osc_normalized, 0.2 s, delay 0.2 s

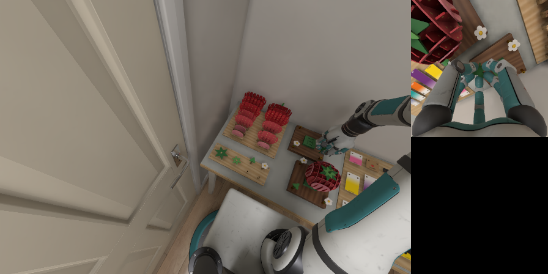R 555 -82 136, -1 1 -100, 100 -1 -1, 17, tips 0 -17 147, 19 -4 147, 10 13 147, -10 13 146, -18 -4 148. Base. Camera 1 219 831, 44 24 -87, 48 -88 0

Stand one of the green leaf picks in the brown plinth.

[0.026, -0.053, -0.112, 0.000, 0.000, 0.000, 0.97, 0.000, 0.000, 0.000, 0.000, 0.000, 0.000, 0.000, 0.000, 0.000, 0.000, 0.000, 0.000, 0.000, 0.000, 0.000, 0.000, 0.000, 0.000]
